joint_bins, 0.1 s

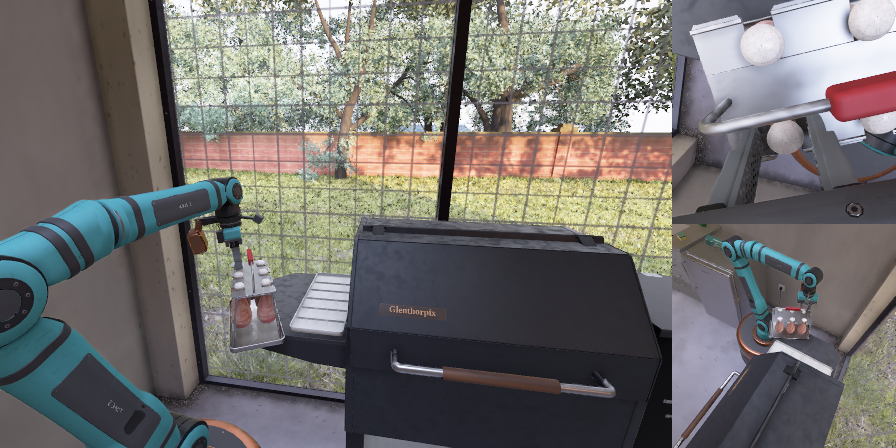R joints -60 -29 118 -6 89 -124, 236 257 1014, 10 -3 -99, 7 -100 3, 36. Base. Camera 303 -665 1380, 25 93 -26, 97 -26 1

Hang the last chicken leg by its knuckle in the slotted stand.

128 128 125 128 131 128 84 128 128 128
